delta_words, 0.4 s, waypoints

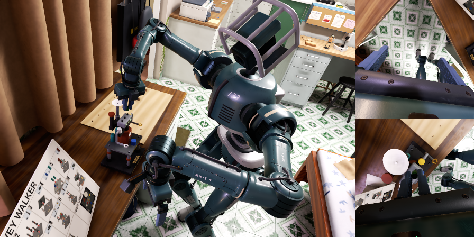R -114 642 851, -10 99 14, 83 1 55, 14. L 25 639 414, 0 100 0, -37 0 93, 110. Base. Camera 930, 9 62 78, 99 -15 0

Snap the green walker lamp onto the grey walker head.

R down 10 tipaway 0 close 14 L up 1 B500500500
